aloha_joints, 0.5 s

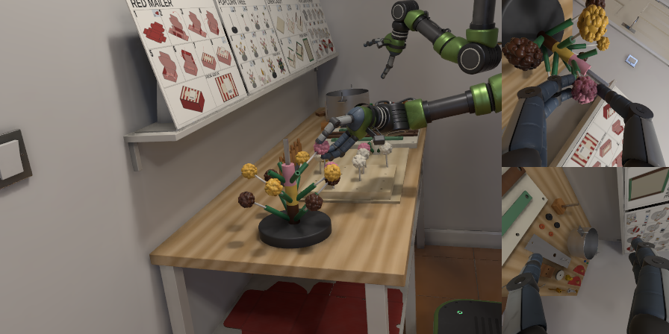R joints 37 -3 129 0 -107 0, 457 -507 308, 68 -52 -52, 41 -31 86, 126, tips 0 -75 146, 12 74 147, -12 74 147. L joints 3 -19 98 -114 -64 -42, 470 412 205, 69 64 -34, -9 55 83, 30, tips 0 24 144, 12 -23 146, -12 -24 146. Torso joints 799. Base. Camera 191 1496 507, 38 -88 -29, -92 -36 -12
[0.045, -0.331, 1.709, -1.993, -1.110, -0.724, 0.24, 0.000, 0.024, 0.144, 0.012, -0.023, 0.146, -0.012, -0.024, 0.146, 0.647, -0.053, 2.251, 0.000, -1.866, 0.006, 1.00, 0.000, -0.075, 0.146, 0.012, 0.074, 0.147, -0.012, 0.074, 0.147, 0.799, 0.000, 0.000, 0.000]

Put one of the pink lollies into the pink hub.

[0.042, -0.333, 1.713, -1.990, -1.111, -0.728, 0.32, 0.000, 0.030, 0.145, 0.012, -0.029, 0.146, -0.012, -0.030, 0.146, 0.647, -0.053, 2.251, 0.000, -1.866, 0.006, 1.00, 0.000, -0.075, 0.146, 0.012, 0.074, 0.147, -0.012, 0.074, 0.147, 0.799, 0.000, 0.000, 0.000]
